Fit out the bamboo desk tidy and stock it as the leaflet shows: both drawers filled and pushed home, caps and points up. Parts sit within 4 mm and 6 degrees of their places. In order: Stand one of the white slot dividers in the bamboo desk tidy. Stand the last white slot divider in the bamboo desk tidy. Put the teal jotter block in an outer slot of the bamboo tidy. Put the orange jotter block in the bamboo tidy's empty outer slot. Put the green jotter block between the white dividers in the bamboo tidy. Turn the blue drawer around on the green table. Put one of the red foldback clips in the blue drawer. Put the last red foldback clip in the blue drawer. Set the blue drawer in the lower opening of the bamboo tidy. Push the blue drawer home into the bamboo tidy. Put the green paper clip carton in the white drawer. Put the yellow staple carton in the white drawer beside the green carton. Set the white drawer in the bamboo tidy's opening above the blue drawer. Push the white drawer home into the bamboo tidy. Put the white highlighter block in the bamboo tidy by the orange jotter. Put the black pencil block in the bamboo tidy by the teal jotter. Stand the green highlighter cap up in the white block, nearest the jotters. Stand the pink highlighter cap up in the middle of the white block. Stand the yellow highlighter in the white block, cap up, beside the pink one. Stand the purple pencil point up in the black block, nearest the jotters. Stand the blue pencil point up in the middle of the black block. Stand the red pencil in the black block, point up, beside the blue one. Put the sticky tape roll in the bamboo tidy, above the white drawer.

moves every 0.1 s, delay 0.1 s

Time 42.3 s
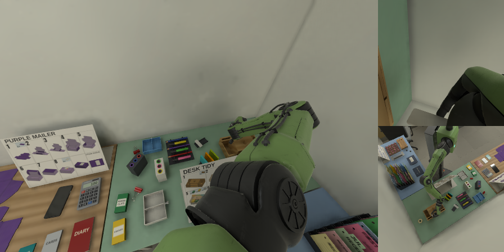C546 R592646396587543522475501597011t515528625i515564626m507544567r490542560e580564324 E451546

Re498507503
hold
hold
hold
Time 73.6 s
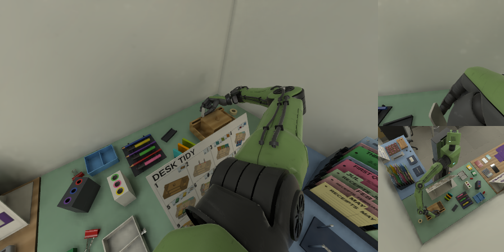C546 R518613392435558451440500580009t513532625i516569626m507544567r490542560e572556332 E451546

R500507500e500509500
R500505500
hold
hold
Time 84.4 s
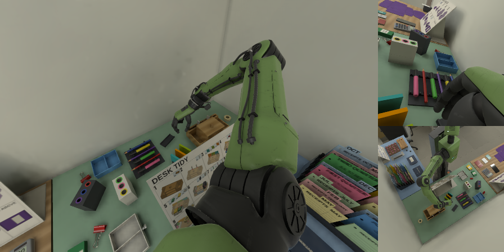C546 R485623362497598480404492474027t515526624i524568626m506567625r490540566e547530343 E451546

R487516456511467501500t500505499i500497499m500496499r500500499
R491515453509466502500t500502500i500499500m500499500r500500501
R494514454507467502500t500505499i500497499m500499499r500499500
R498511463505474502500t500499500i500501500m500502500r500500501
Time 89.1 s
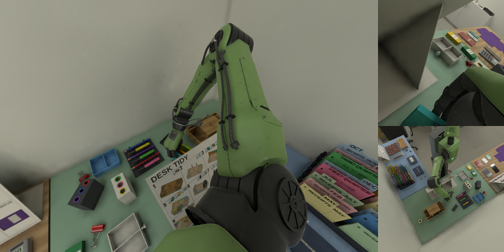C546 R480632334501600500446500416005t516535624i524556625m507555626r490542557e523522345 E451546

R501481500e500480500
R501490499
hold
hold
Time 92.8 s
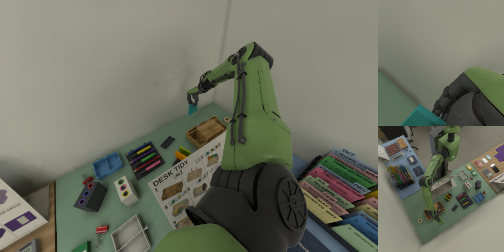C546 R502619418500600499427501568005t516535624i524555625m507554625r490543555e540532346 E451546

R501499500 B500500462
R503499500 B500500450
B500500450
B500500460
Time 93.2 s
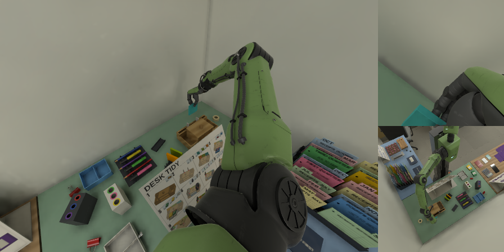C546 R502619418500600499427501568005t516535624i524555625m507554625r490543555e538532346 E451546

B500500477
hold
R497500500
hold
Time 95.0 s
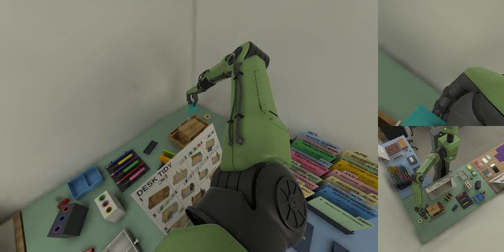C546 R501618418503600498424504565005t516535624i524555625m507554625r490543555e538531346 E451546

R499523501e499521500
R499520500e500521500
R500512500e500515500
R500504500
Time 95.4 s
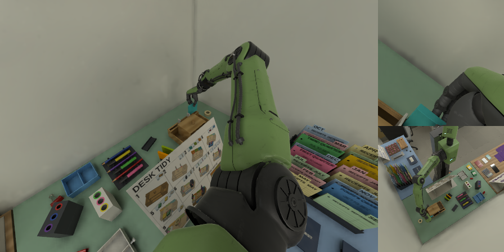C546 R501618418503600498424504565005t516535624i524556625m506554625r490543555e538531346 E451546

hold
hold
hold
hold
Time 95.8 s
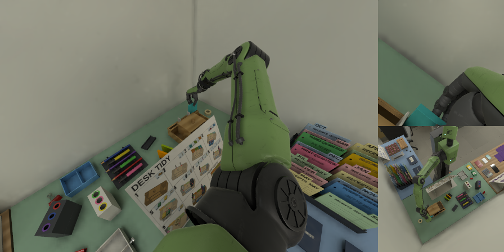C546 R501618418503600498424504565005t516535624i524556625m506554625r490543555e538531346 E451546

R501490501498498501500
R501482501496497501500
R500486500497498501500
R500495499498499500500
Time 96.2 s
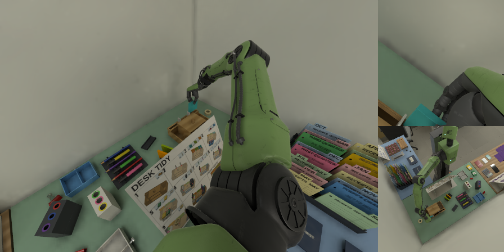C546 R501614418502600495423505563005t516535624i524556625m506554625r490543555e537531346 E451546

hold
hold
R499501500
R499505500e500505500
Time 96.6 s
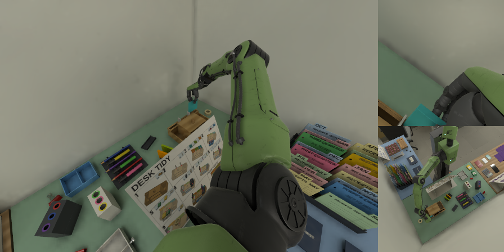C546 R502613418502600493422506563005t516535624i524556625m506554625r490543555e537530346 E451546

R500512500e501513500
R500517500e501518500
R500517501e500517500
R500511500t499514495i499495499m500491495e500512500
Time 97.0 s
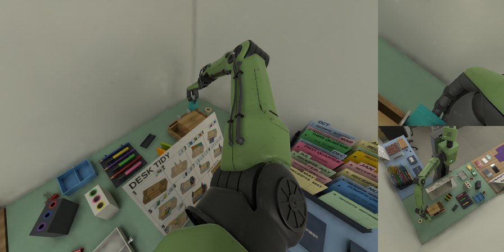C546 R502613418502600493422506563005t516535624i524556625m506554625r490543555e537529346 E451546

hold
hold
hold
hold
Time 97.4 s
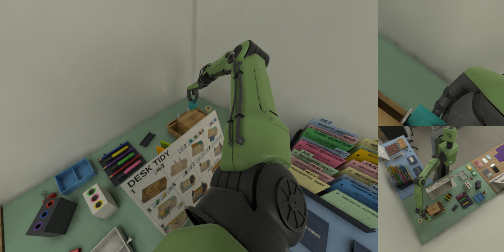C546 R502613418502600493422506563005t515534624i524556625m507554625r490543555e537530346 E451546

hold
R500504500e500504500
R499512500e500512500
R499518500e500518500
R500517501e500517500
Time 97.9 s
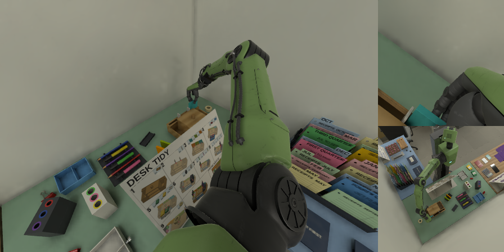C546 R502613418502600494422506563005t515534624i524556625m507554625r490543555e537530346 E451546

R500510501e500511500
hold
hold
hold
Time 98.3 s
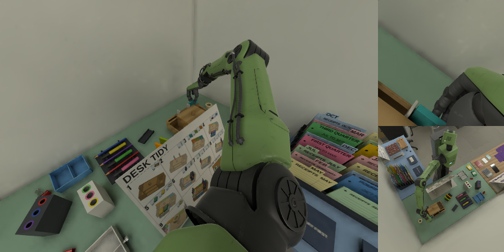C546 R501613418502600493422506563005t515534624i524556625m507554625r490543555e537530346 E451546

hold
hold
R500500499t499508498i499497499m499495498
Rt500501500i500499500m500499500
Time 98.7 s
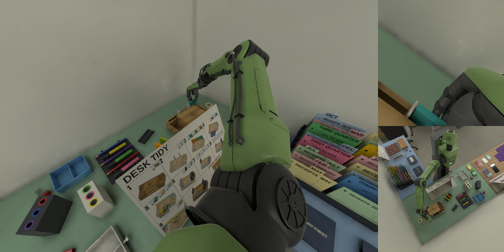C546 R501613418502600494422506563005t515534624i524556625m507554625r490543555e537530346 E451546

Rt500499500i500501500m500501500
Rt500498500i500503500m500503500
Rt500497500i500504500m500504500
Rt500496500i500506500m500507500r500499502
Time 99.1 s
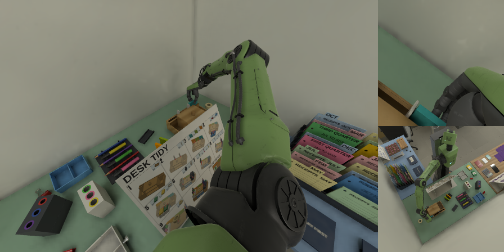C546 R502613418502600493422506563010t515532625i523558625m506556625r490543555e537530346 E451546

Rt500498500m500506500r500499505
Rr500499506
Rt500501500m500502500r500499505
Rr500499505
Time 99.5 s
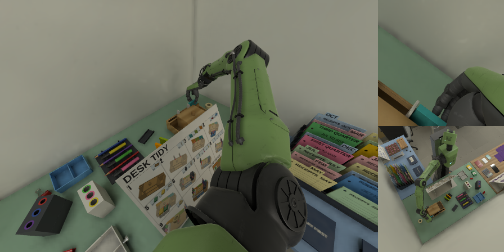C546 R501613418502600493422506563018t515529625i524563625m506563625r490542561e537530346 E451546

Rr500499504
Rr500499503
Rr500499502
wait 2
R500498500
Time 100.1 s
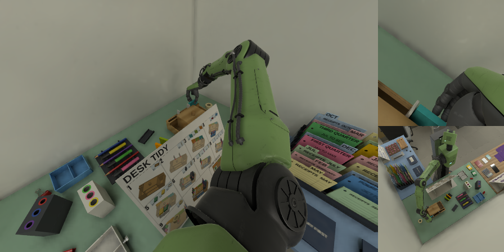C546 R502613418502600493422506563018t515530625i524563625m506563625r490540566e537530346 E451546

R500493500e500492500
R500485500e500484500
R500478499e501479500
R500473499e501477500
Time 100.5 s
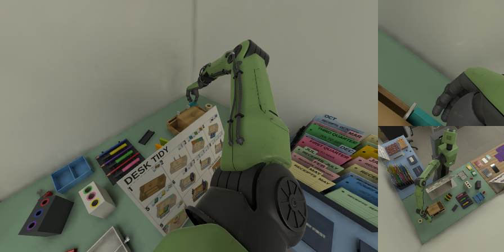C546 R502613418502600493422506563018t515530625i524563625m506563625r490540566e537530346 E451546

R500473499e501477500
R500477499e501478500
R500478499e500478500
R500478499e500478500
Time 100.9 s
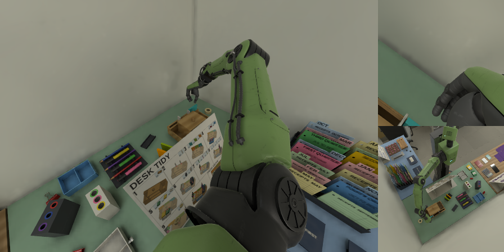C546 R501612418502600493422506562018t515530625i524563625m506563625r490540566e537530346 E451546

R500480499e500479500
R500487499e500483500
R500495499e500492500
hold
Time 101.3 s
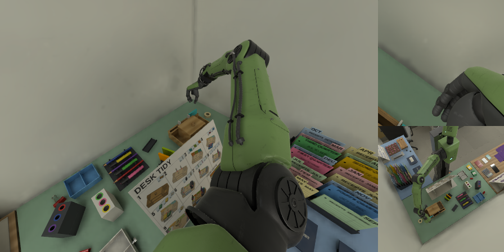C546 R502613418502600494422506563018t515530625i524563625m506563625r490540566e537530346 E451546

hold
hold
hold
B500500501
B500500512
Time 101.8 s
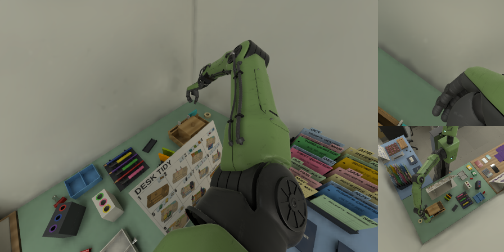C546 R502613418502600493422506563018t515530625i524563625m506563625r490540566e537530346 E451546

B500500530
R497500500 B500500544
B500500545
B500500534
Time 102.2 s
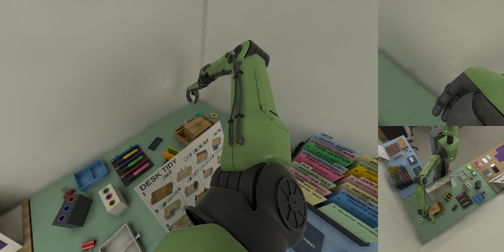C546 R501613418502600493422506563018t515530625i524563625m506563625r490540566e537530346 E451546

B500500515
R504499500
hold
hold
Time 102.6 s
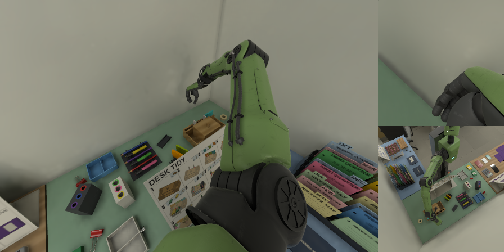C546 R501613418503600494422506563018t515530625i524563625m506563625r490540566e537530346 E451546

hold
hold
hold
hold
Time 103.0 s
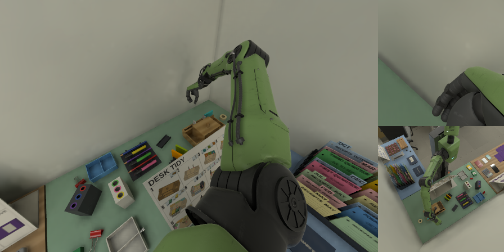C546 R502613418503600493422506563018t515530625i524563625m506563625r490540566e537530346 E451546

R493506489500492498500t500497500i500503500m500503500
R484513477499483496500
R477518463499474494500i500503500
R474521451499466494500
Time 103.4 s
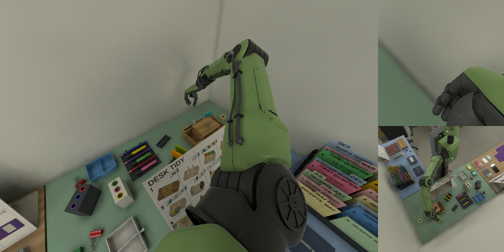C546 R498616413506600494415509553022t515528625i524565625m506565625r490540566e536530346 E451546

R475521444499462495500
R478520442498461497500
R481517440498461499500
R484514439497461501500
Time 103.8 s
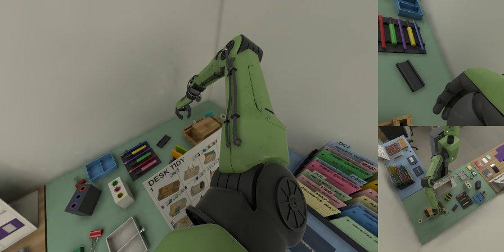C546 R489624394516599498402516508024t515527625i524566625m506566625r490540566e531527346 E451546

R487511438497461503500
R490509437496461505500
R493506436496462506500
R496504438495464508500
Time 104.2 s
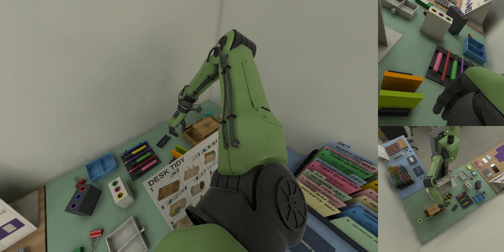C546 R482631364512599504418512444024t515527625i524566625m506566625r490540566e525524346 E451546

R499501452495473507500
R501499469496483505500
R501499485498491503500
hold
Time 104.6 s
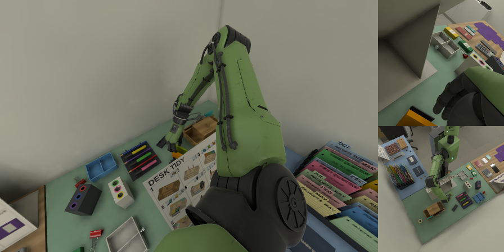C546 R481632343501600501448502415024t515527625i524566625m506566625r490540566e522522346 E451546

hold
hold
R500502500
R500509500e500509500
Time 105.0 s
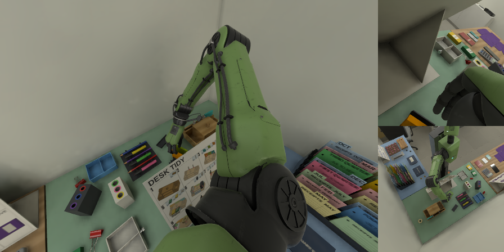C546 R481632341500600500450501413024t515527625i524566625m506566625r490540566e522522345 E451546

R500517500e499517500
R500522500e499521500
R499521500e499521500
R499516500e500517500
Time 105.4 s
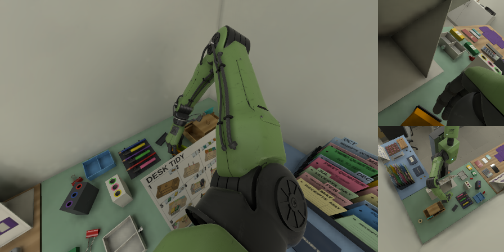C546 R481633341500600501450501414024t515527625i524566625m506566625r490540566e522521345 E451546

hold
R500501500
hold
hold
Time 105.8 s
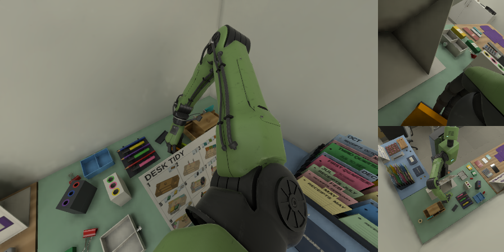C546 R481632341500600501450501414024t515527625i524566625m506566625r490540566e521522345 E451546

hold
Rt500507500i500495500m500495500
hold
Ri500495500m500495500
Rt500506500i500495500m500495500
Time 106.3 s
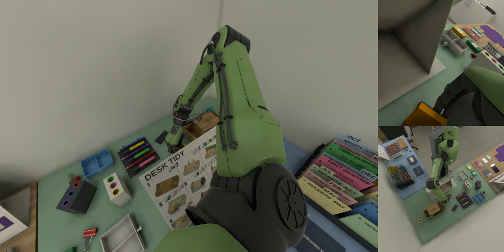C546 R481632341500600501450501414014t515533625i524562625m506562625r490540566e522522345 E451546

Rt500505500i500495500m500495500
Rt500505500i500495500m500495500
Rt500502499i500499500m500499500
Rt500508497i499498499m500498498r500500499
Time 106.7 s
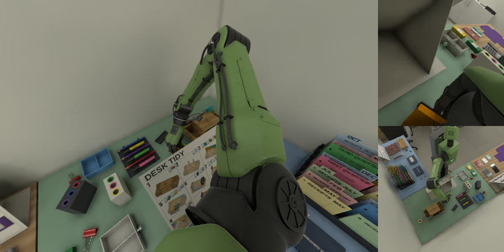C546 R481632341500600501450501414007t515536625i524558626m507558626r490540566e522522345 E451546

Rt501513495i499495498m499496497r500500497
Rt501516494i499493497m499493496
Rt501514495r500500497
Rm500493497r500500497
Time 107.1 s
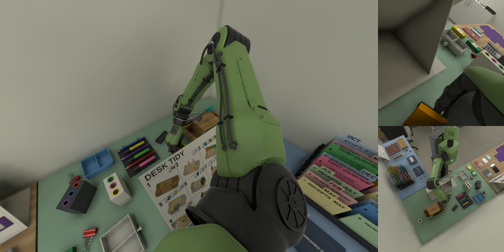C546 R481632341500600501450501414005t515538624i524558625m506558625r490540563e522522345 E451546

hold
Rr500500497
hold
R500498500r500501497
R500493500e499493500
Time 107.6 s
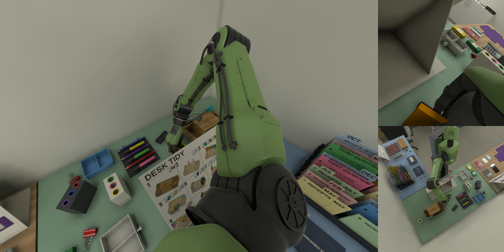C546 R481632341500600501450501414005t515538624i524558625m507558625r490540559e522523345 E451546

R500485500e499485500
R500478499r500501498e500479500
R500473499e501477499
R501471500e501476499
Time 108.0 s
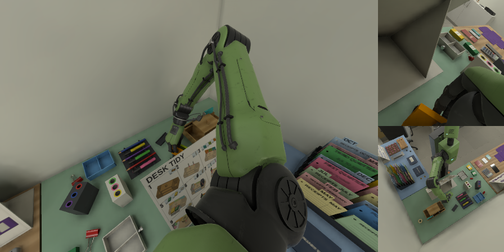C546 R480632341500600500450500414005t515538624i524558625m507558625r490541557e522522345 E451546

R501475500r500502499e500477500
R502478499e500479500
R501477499501500499500e500478500
R501479499e499479500
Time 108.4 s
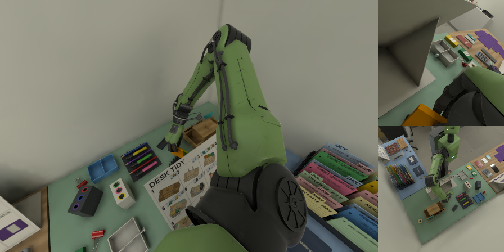C546 R480631341500600500450500414005t515538624i524558625m507558625r490543555e522522345 E451546

R501485500e499482501
R501493500
hold
hold
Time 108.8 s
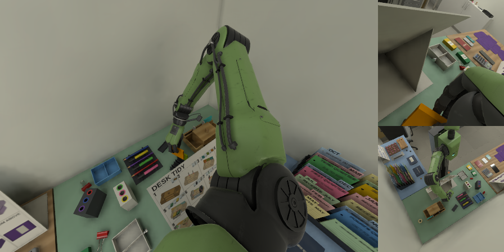C546 R481632341501600500450501414005t515538624i524558625m507558625r490544555e521523346 E451546

hold
hold
B500500499
B500500489
B500500471
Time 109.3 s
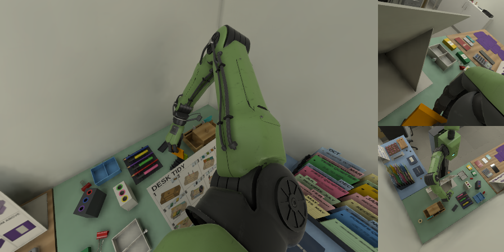C546 R481632341501600500450501414005t515538624i524558625m507558625r490544555e521522345 E451546

R501500500 B500500456
B500500450
B500500454
Rt502513495i498492497 B500500468
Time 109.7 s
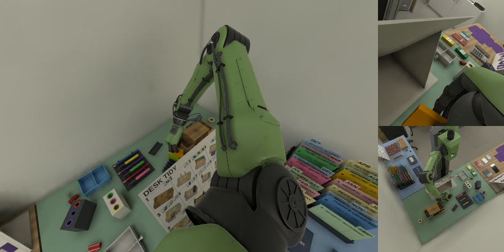C546 R481632341501600500450501414005t515538624i524558625m507558625r490544555e521522345 E451546

B500500486
hold
hold
hold
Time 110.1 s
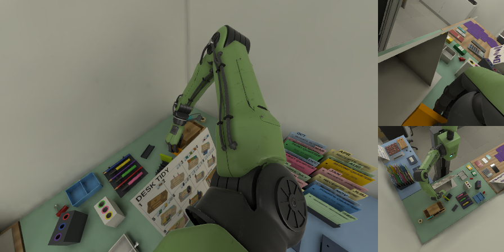C546 R481632341501600500450501414005t515538624i524558625m507558625r490544555e521522345 E451546

hold
R498497503500505500500
R495494507501512499500
R493491511501519499500
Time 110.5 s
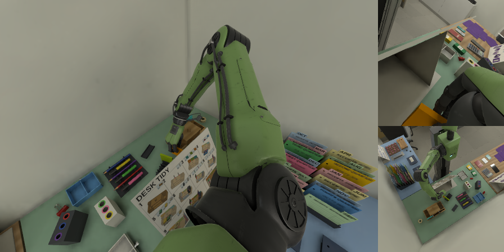C546 R480632342501600500447501415005t515538624i523558625m507558625r490544555e522522345 E451546

R492489515501523499500
R491488519501525500500
R490489521501526500500
R490490522500527500500
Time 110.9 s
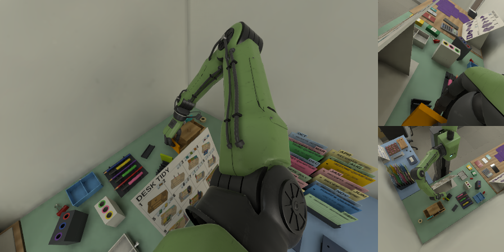C546 R477627349503600501423503437005t515538624i523558625m507558625r490544555e529521344 E451546

R491491524500526500500
R491491525501525500500
R492493526501526500500
R493494527501526500500
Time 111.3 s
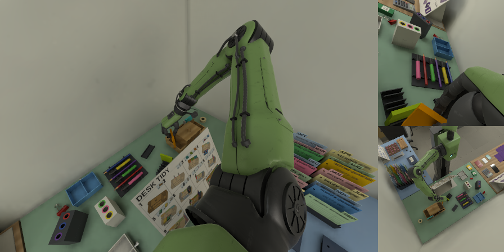C546 R473623359503600500404503472005t515538624i523558625m507558625r490544555e534520343 E451546

R494495527500526500500
R494497526500526501500
R495499526501526501500
R495502526501526500500
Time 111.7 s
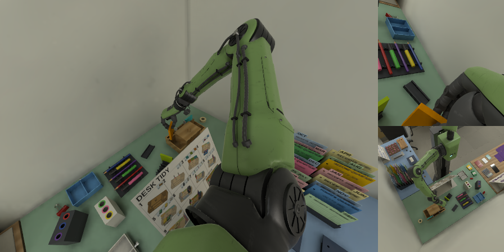C546 R470621371503600499401503512005t515538624i523558625m507558625r490544555e534519343 E451546

R495505524501525500500
R495509521501525501500
R496512518501525501500
R497511513501519501500
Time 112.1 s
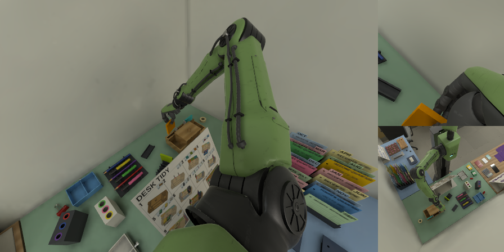C546 R468623381502600499413502549005t515538624i523558625m507558625r490544555e528519344 E451546

R498508508501512501500
R499504503501506501500
hold
R499500499500500500500
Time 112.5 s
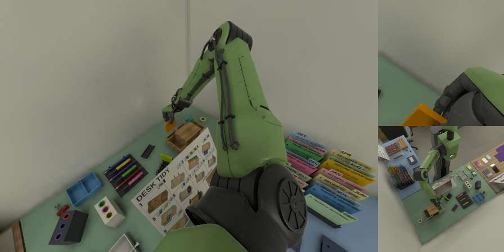C546 R467627386500600500424500566005t515538624i523558625m507558625r490544555e522521345 E451546

hold
hold
R500500500
R500505500e501505500
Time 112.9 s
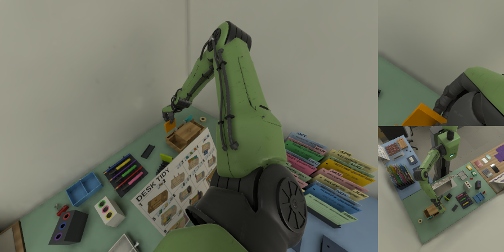C546 R467627386500600500425500566005t515538624i523558625m507558625r490544555e521521345 E451546

R500513500e500514500
R500520500e500520500
R500522500e499522500
R499520500e500520500
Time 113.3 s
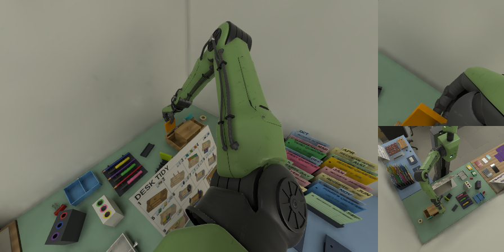C546 R467627386500600500425500566005t515538624i523558625m507558625r490544555e522521345 E451546

R499513500e500514500
R500505500
hold
hold
